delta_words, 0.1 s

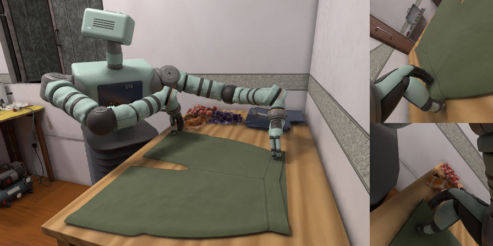R -52 367 1005, 0 100 -1, 35 1 93, 50, tips 12 7 105, 17 70 105, 4 70 105. L 300 366 740, 13 99 -6, 32 1 95, 50, tips 13 -8 104, 17 -71 105, 3 -71 105. Base. Camera 1160, -1 31 95, 100 4 0

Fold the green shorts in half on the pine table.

R right 1 down 3 near 1 tipaway 0 close 1t501500500i500500500m500500500 L right 1 down 4 tipaway 0 close 1t500499500i500501500m500500500 B500500500
